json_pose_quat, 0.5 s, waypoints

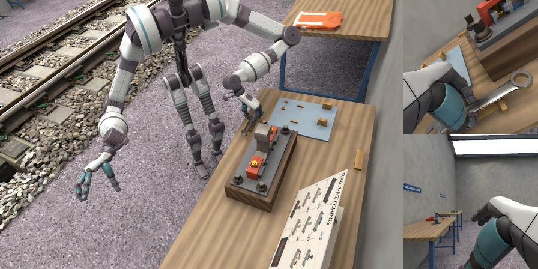R 613 -669 274, 77 -22 -60, 21 -79 57, 119, tips 21 -14 152, 30 130 154, 6 130 155. L 415 191 49, 0 0 -100, -79 -61 0, 19, tips 21 -37 153, 30 -76 155, 6 -78 154. Base. Camera 1362 -418 1112, -67 20 -71, 44 88 -17
{"right": {"position": [0.613, -0.669, 0.274], "rotation": [0.230, 0.864, 0.226, 0.386], "gripper": 0.119, "thumb": [0.021, -0.014, 0.152], "index": [0.030, 0.130, 0.154], "middle": [0.006, 0.130, 0.155]}, "left": {"position": [0.415, 0.191, 0.049], "rotation": [0.002, -0.897, 0.443, 0.001], "gripper": 0.019, "thumb": [0.021, -0.037, 0.153], "index": [0.030, -0.076, 0.155], "middle": [0.006, -0.078, 0.154]}, "base": [0.000, 0.000, 0.000]}

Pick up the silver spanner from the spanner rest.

{"right": {"position": [0.613, -0.670, 0.274]}, "left": {"position": [0.415, 0.191, 0.060], "rotation": [0.002, -0.897, 0.443, 0.002], "gripper": 0.005, "thumb": [0.024, -0.062, 0.145], "index": [0.029, -0.059, 0.149], "middle": [0.006, -0.070, 0.151]}}
